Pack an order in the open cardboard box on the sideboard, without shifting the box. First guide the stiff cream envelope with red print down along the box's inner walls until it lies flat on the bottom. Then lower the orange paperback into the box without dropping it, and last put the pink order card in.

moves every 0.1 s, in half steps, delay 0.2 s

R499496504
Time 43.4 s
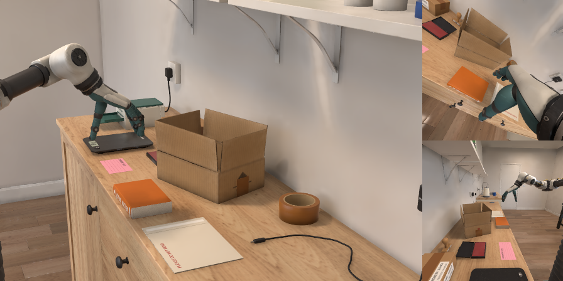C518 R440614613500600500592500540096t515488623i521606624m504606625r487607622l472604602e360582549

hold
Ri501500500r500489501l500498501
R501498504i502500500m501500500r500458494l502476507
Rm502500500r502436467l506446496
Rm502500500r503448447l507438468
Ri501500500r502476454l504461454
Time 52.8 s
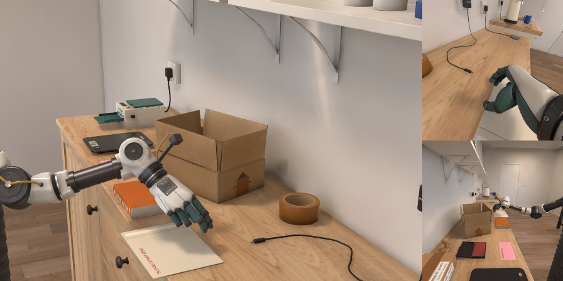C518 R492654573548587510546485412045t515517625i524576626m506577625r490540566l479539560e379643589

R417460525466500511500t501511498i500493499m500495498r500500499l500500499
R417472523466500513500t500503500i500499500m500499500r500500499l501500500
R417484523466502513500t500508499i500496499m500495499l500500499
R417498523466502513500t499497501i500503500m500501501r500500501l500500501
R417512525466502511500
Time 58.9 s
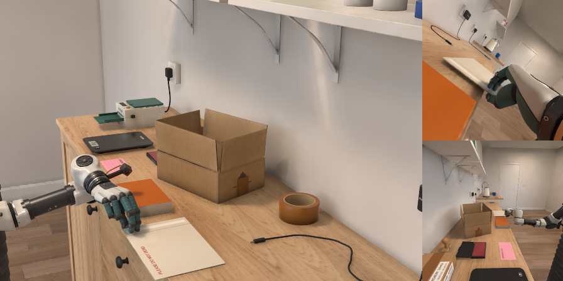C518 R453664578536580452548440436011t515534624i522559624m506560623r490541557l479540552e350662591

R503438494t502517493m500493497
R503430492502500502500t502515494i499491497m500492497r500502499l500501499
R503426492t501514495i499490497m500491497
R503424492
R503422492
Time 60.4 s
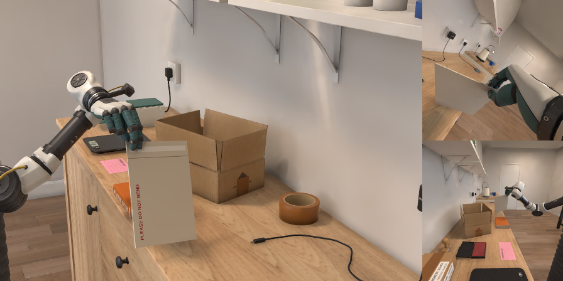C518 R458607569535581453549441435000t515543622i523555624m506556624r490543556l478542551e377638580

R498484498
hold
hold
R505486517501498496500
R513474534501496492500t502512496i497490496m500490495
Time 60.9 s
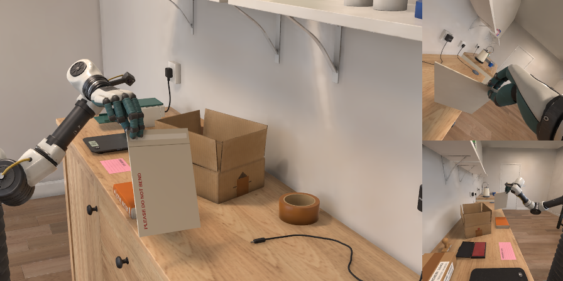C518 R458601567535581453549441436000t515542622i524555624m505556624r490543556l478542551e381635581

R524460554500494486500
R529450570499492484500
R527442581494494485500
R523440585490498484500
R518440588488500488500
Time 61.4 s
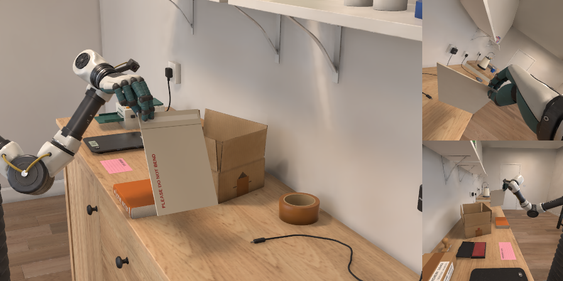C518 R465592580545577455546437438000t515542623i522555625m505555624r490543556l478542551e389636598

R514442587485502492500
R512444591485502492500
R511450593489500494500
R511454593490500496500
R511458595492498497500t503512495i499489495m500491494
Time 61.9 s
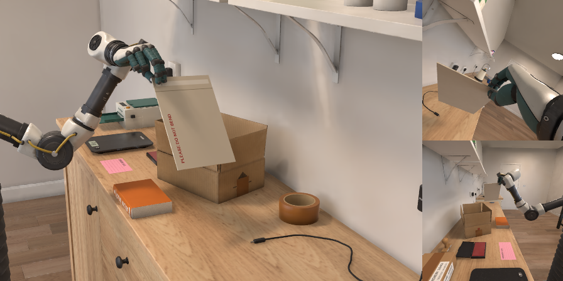C518 R470577604551567446540426446000t515542623i522555625m505555624r490543556l478542551e396631631

R513462597494496497500
R512466599496496497500
R514472600500494498500
R514478602504494499500
R514484600508494499500
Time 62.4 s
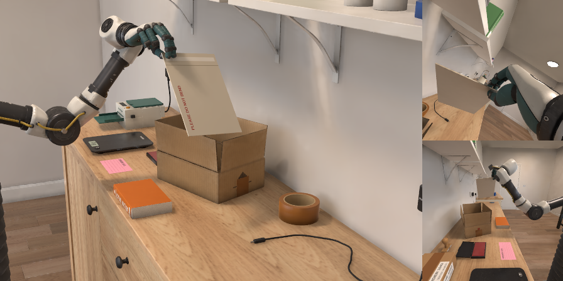C518 R475567630553563443539422451000t515542622i523554624m506555623r490543556l478542551e395621653

R514490598512492498500
R512498589514494498500
R508502576516496501500
R504502551512496502500
R499500528506498501500
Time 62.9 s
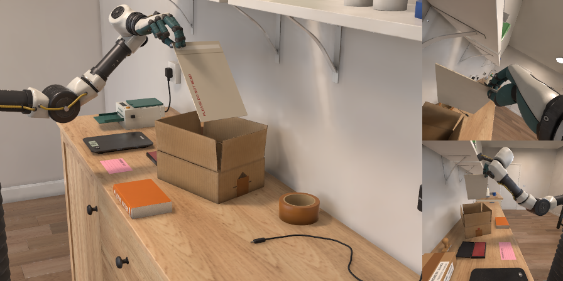C518 R479566657556568452542427445000t515542622i523554624m506555623r490543556l478542551e392608667

R498498510
R497498504502498498500t502511496i497489495
hold
R496496501500500500500
hold
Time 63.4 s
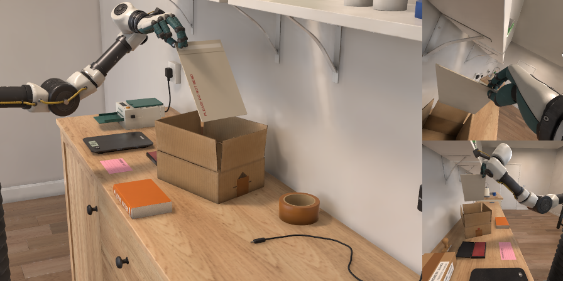C518 R480566662557570457543430443000t515542622i523554624m506555623r490543556l478542551e391604670

hold
R506502491506494501500
R513508482513488504500
R513508480513488504500
R508504487508492501500
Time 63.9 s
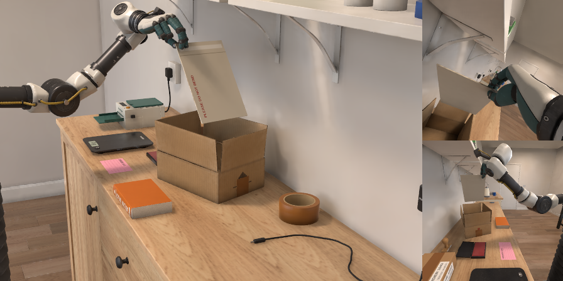C518 R481567661557572461545433442000t515541623i522554624m506555623r490543556l478542551e391604669

R501500496504496501500
hold
R496494501
hold
hold
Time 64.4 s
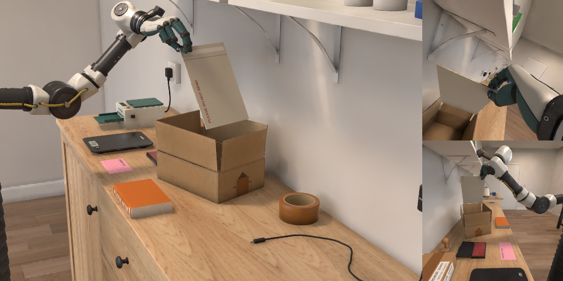C518 R484569659557575468550437440000t515541623i522554624m506555623r490543556l478542551e392605667

hold
R496496499
hold
hold
hold
R496518497502498498500
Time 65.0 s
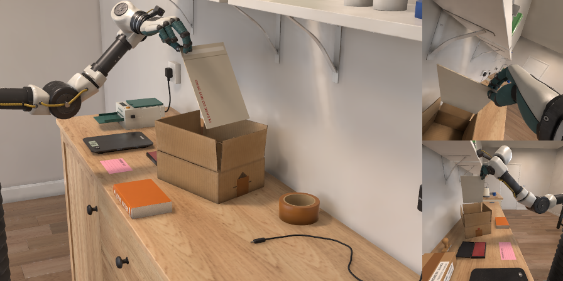C518 R484569659557575468550437440000t515541623i522554624m506555623r490543556l478542551e393605667

R499544494
R504560490502498500500
R508562491
R508566491i499488494m499491495
R508568491
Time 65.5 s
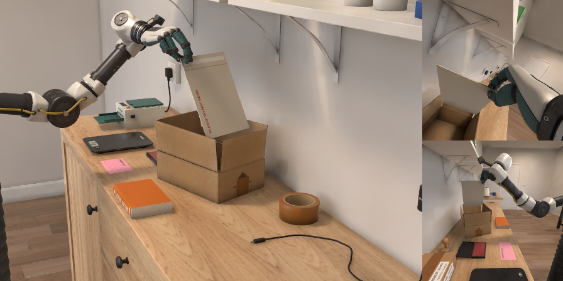C518 R484578657558576470550438440000t515541623i522554624m506555623r490543556l478542551e391613665

R508566489
R508568489
R508568489
R506564489
R506556491
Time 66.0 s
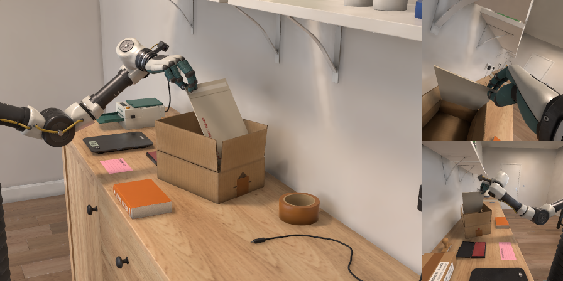C518 R487597654558576470551438440000t515541623i523553624m505554623r490543556l478542551e388626661

R505548493
R505536495
R503526494
R501522496
R501518496
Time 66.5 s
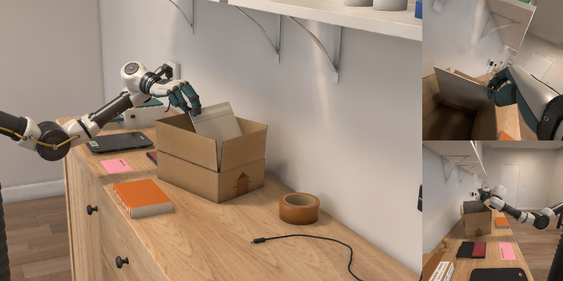C518 R490612652558576470550438440000t515541623i523553624m505554623r490543556l478542551e385634657

R500510498
hold
hold
hold
hold
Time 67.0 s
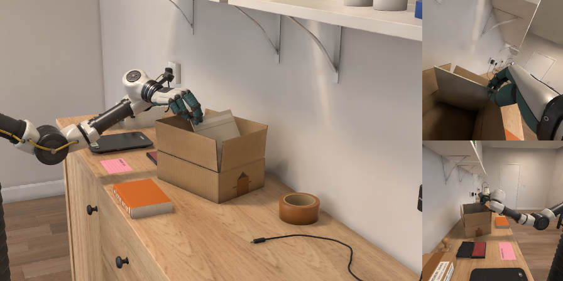C518 R491617651558576470551438440000t515541623i523553624m505554623r490543556l478542551e385636655

hold
R498494502t503513495i497488494m501490494
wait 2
Rm498491495
hold
Rt502510497i498491496m499494496
Rt501503499i499497499m501498499
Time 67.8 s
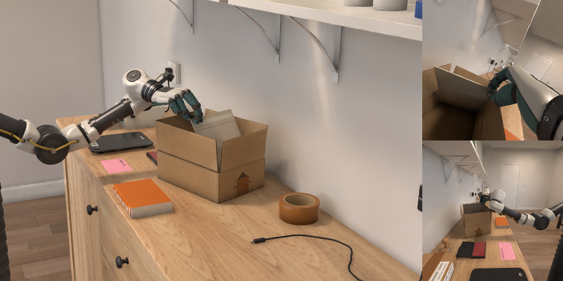C518 R491617651558576470551438440000t515541623i523553624m507554623r490543556l478542551e385635656

Rt500499500i500501500m501501500
Rt500497500i500503500m501503500
Rt500495500i501505500m501505500
Rt500481501i501519501m501518501r500498504l500498504
Rt500470501i501528502m500529502r500499504l500499503
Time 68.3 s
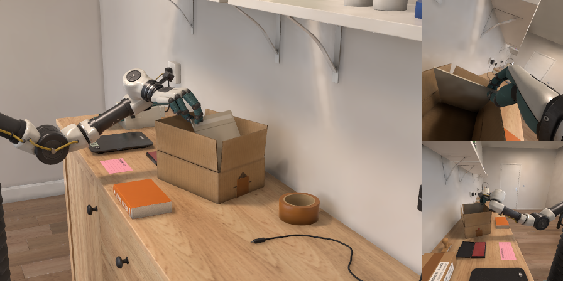C518 R491617651558576470551438440002t515539623i523555624m507556623r490543556l478542551e385635656

Rt500466501i500528502m499532502r500498507l501498506
Ri500523500m498522501l501499502
Rr500500504l500500502
Rr500500502l500500502
Rr500500502
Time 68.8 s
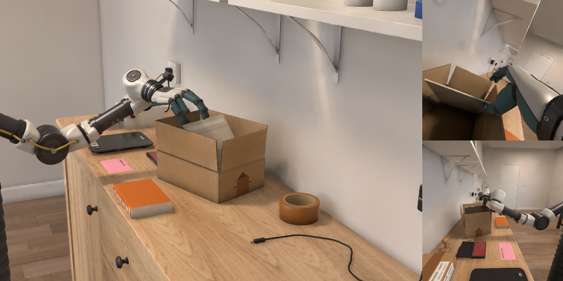C518 R491617651558576470550438440071t515503625i524587626m507591625r490541562l478540556e385635656

R495496503i500501500m500501500
R490502509r500500502l500500502
R484506514
R483508517498500498500l501500501
R485508520l501500501
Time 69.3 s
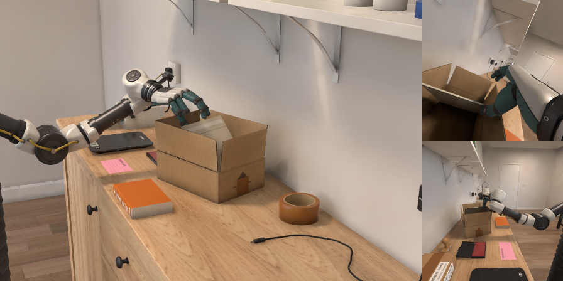C518 R490617651558576470551438440081t515499624i524594625m507594625r490541565l478539558e384636656

R489512520500498502500
R491512521503498507500
R492510523503500509500
R496510524503500509500
R498512522504500511500
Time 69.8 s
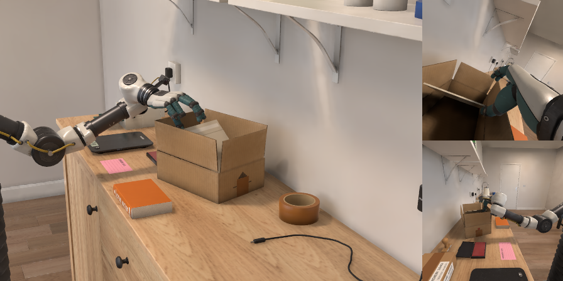C518 R487621656557577471552439440081t515499624i524594625m507594625r490541566l479539560e381638659

R501512520506498513500
R500512522508498515500
R501514520508498515500
R503512521507498517500
R503514519507498519500
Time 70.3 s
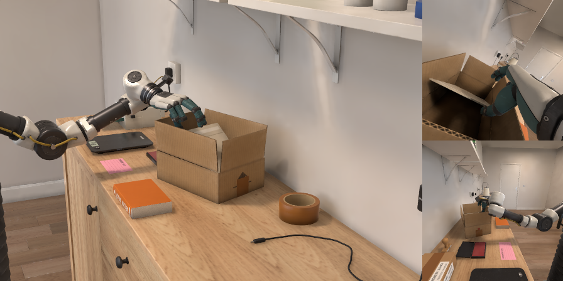C518 R487626662548584475559448438081t515499624i524594625m507594625r490541566l479539560e383633662

R503512517507498517500
R504514513507498517500
R502516511507498519500
R500516510509498520500
R498516510507498517500
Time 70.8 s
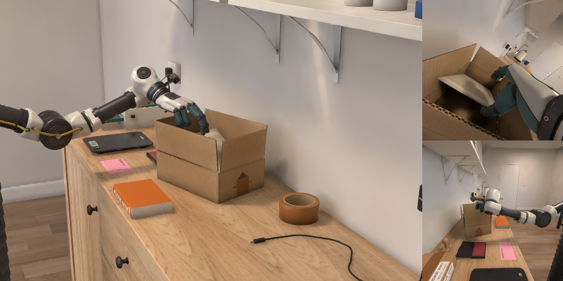C518 R488631667533592482568463436081t515499624i524594625m507594625r490541566l479539560e386626663

R499516508507498517500
R497518506508500515500
R495518503506500513500
R495518503504498511500
R497518504505498509500
